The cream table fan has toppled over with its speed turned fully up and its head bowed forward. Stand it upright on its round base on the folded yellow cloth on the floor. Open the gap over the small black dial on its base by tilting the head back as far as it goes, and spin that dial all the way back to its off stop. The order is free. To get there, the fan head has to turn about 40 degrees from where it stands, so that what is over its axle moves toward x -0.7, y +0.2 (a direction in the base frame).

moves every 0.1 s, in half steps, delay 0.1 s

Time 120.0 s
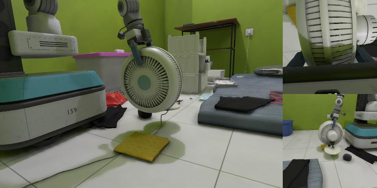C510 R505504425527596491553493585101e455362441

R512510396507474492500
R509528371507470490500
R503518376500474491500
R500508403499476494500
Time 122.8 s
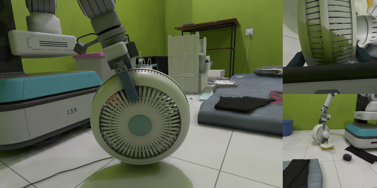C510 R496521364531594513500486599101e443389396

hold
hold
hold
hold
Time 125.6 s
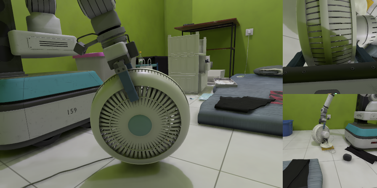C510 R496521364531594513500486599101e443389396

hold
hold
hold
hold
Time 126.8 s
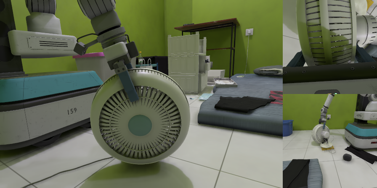C510 R496521364531594513501486599101e443389396

hold
R503506501497498503510
hold
hold
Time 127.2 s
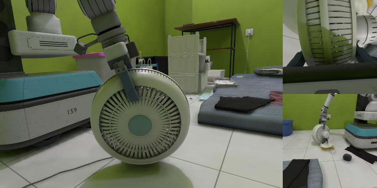C510 R497521364530594513500486599104e444389396

hold
R495486498
R487462495
R478434490
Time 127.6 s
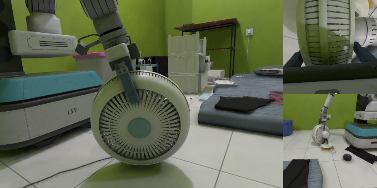C510 R496520364530595512500487599110e443387397

R471416489
R468412493499504503500
R468420506498512510500
R472444520496520515500
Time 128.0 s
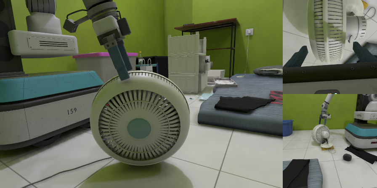C510 R490504363529595511502488599110e436372401

R479476531495528518500
R484502538495534518500
R490512540494538516500
R492512536492540510500
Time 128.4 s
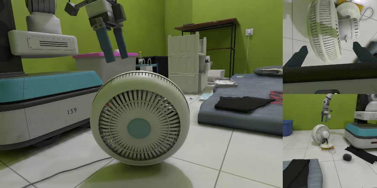C510 R486500369519598502523493597110e438366408

R494514536492540506500
R496514535493540503500
R499514531494540501500
R502514528494542496500
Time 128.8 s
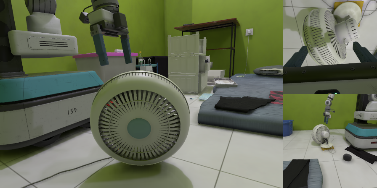C510 R484503376514599492549500587110e441364413

R501514526495542494500
R503514525498540490500
R505514524499540487500
R506514522501540484500
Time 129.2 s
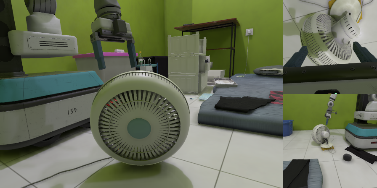C510 R484505381515598485572500570110e444364416

R507514521503538483500
R508516518506538484500
R511516519508536483500
R509516520511536482500
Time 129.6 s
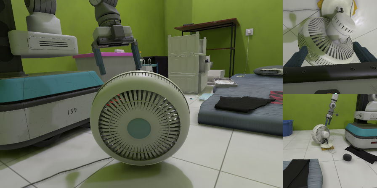C510 R486508385521596482587489547110e446366417

R509516520515534480500
R511518519519532480500
R513522518520532482500
R515526518521532484500
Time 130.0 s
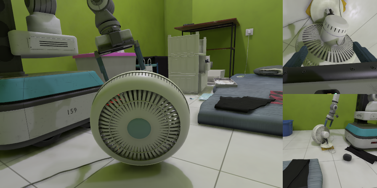C510 R488512389530595486594474524110e447369415

R516530517524530485500
R519540513523526487500
R523556507518518492500
R523554503511512495500
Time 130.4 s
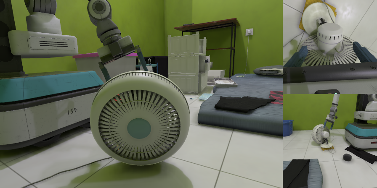C510 R491519392536593494593464500110e450377411

R515530500
R504508500
hold
hold
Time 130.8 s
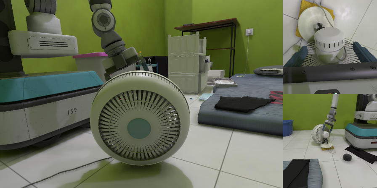C510 R494525392537593496593463496110e452381410

hold
hold
hold
hold
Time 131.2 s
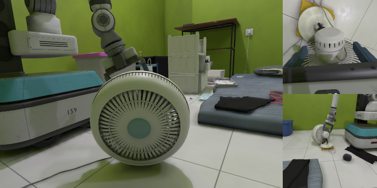C510 R494525392537593496593463496110e452381410

hold
hold
hold
hold
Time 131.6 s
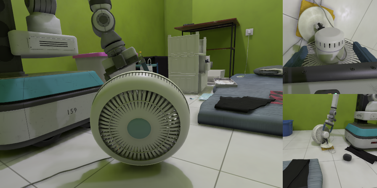C510 R494525392537593496593463496110e452380410

hold
hold
hold
hold
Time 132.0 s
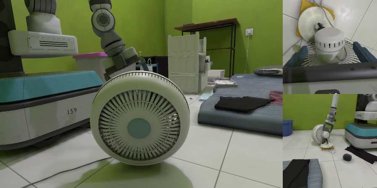C510 R494525392537593496593463496110e452380410

hold
hold
hold
hold
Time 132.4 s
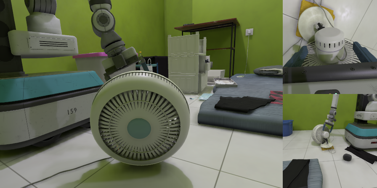C510 R494525392537593496593463496110e452380410

hold
hold
hold
hold
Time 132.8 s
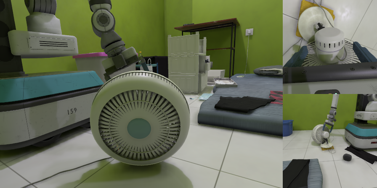C510 R494525392537593496593463496110e452380410

hold
hold
hold
hold
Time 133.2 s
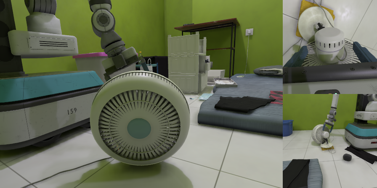C510 R494525392537593496593463496110e452380410

hold
R514534492505504502500
R526566486508508503500
R530584489
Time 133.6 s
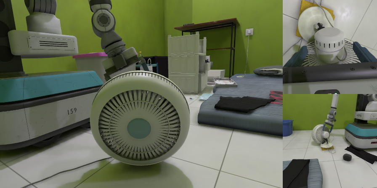C510 R495529391536593497593464494110e455387408

R529572496
R523560498
R519544498
R510522498
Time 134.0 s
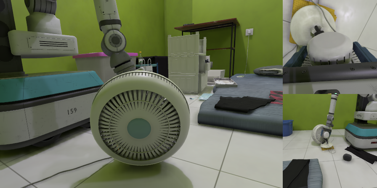C510 R501543390536593498593464491110e459400407

hold
hold
R500502500500500500460
R500502500500500500460
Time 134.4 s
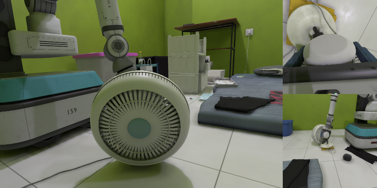C510 R502545390536593498593464491110e460400407

R500502500500500500460
R499502498500500500460
R499502498500500500460
R499502498500500500490
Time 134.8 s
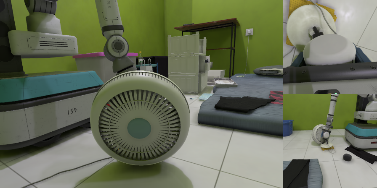C510 R502545390536593498593464491088e459400407

R499500498500500500490
R497492499497500499490
R497482499493502499500
R499472503487500500500
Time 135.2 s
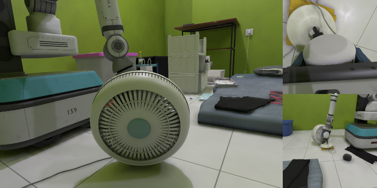C510 R501545390536593498593464491087e459400407

R502466505479500498500
R502466514478500499500
R501464522477500502500
R502468528475500503500
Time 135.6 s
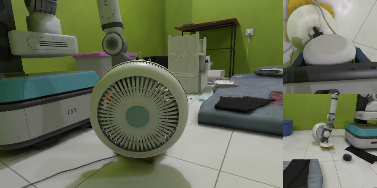C510 R501540392537592486592462495087e462394413

R502474528472500502500
R502482528472500502500
R504484527474500501500
R503490525477500502500
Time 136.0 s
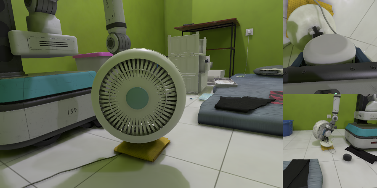C510 R501536398536588469593463502087e467392423

R501494522481500502500
R501494513
hold
R500494500496498500500
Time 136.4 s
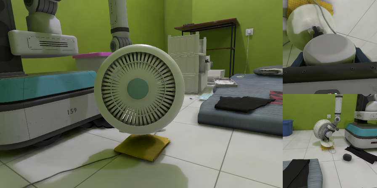C510 R501535401535585462593464506087e470393428

hold
R498494501496500500500
hold
hold
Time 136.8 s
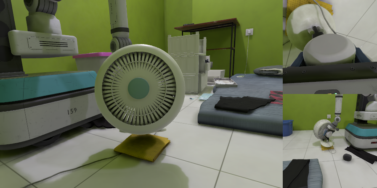C510 R501535401536585461593464506087e470393428

hold
hold
hold
hold
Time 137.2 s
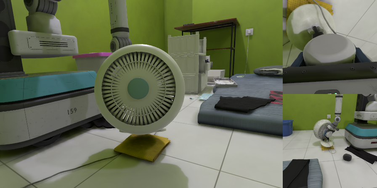C510 R501535401536585461593464506087e470393428

hold
hold
hold
hold
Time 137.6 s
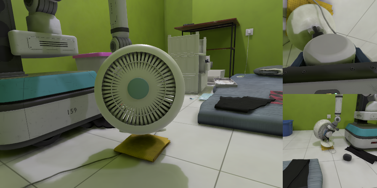C510 R501535401536585461593464506087e470393428

hold
hold
hold
hold
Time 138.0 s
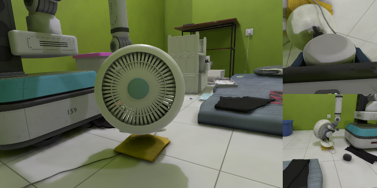C510 R501536401536585461593464506087e470393428

hold
hold
hold
hold
